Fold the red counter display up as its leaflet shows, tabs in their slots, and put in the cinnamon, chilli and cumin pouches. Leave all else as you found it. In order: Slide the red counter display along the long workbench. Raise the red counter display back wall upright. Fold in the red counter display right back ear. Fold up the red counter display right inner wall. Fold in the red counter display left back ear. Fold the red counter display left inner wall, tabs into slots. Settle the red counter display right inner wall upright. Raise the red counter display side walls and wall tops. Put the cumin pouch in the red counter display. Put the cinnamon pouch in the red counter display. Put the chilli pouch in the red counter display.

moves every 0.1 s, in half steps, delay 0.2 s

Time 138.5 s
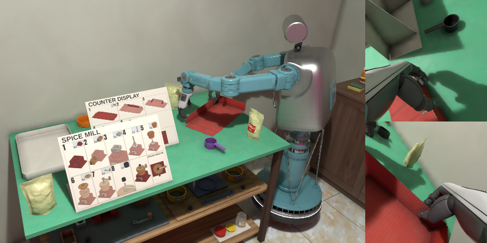C530 R555723710492599506419490557000t515538625i521552625m504552626e627671749 L512716662531585543549447570052t515486624i521420625m504420625e562652608

R502510498t503527487 L513508491
R504512497m501489494 L529510482
Ri500484492 L549506470
L565500468
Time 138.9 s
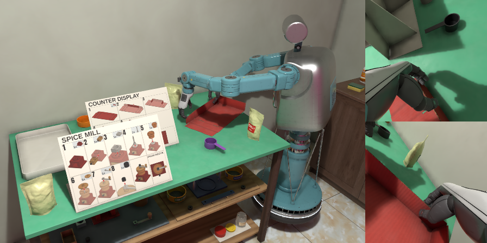C530 R554723710491599506418490557000t515540623i519551624m504551625e627671749 L513717662530585543549447570052t515486624i521420625m504420625e562653607

Rm498487493 L573500477
L575500495
L572500512
L567500529
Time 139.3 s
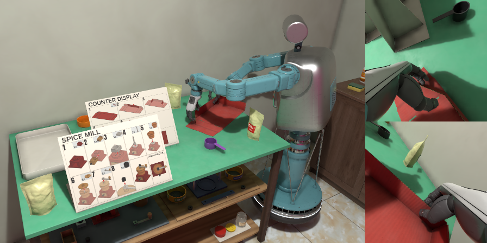C530 R555723710491599506419489557000t516541623i522551624m508551625e627672749 L525717656530585543549448570052t515486624i521420625m504420625e567653595

L557500548e492494512
L537498562
L515496573
L493494575
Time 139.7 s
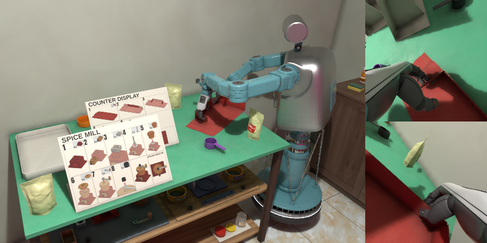C530 R555723710491599506419489557000t515541623i522551624m506551626e627672749 L539717661530585543549448570052t515486624i521420625m504420625e568653593

L474494573
L481490538
L514480481
Rt504526488i497485493 L522468436
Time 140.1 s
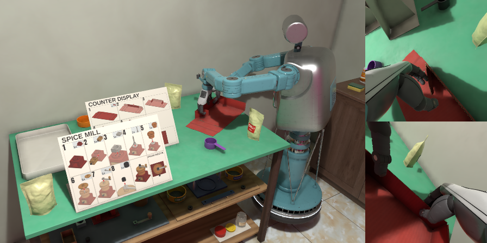C530 R555723710491599506419489557000t515541623i522551624m506551626e627672749 L539716676531585543549447570052t515486624i521419625m504420625e563652606

L498460421
L470468420
L453482420e525490454
L446496417e523494461
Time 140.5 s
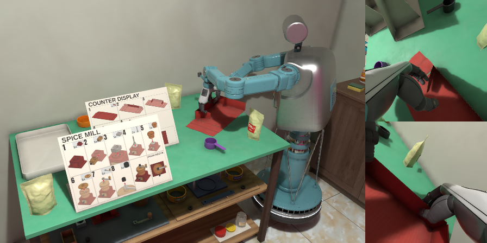C530 R555723710491599506419489557000t517540623i528550624m506551625e627672749 L540710668530585543549447569052t515486624i521419625m504420625e566651597

L444504417e520498467
L454506436
L477502468
Rt503527487i492485492 L494502493
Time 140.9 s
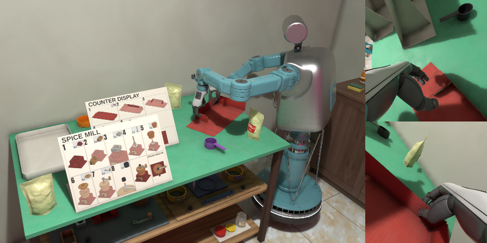C530 R555723710491599506419489557000t517540623i527550624m506551625e627672749 L530708651531585543549447569052t515486624i521419625m504420625e571650589

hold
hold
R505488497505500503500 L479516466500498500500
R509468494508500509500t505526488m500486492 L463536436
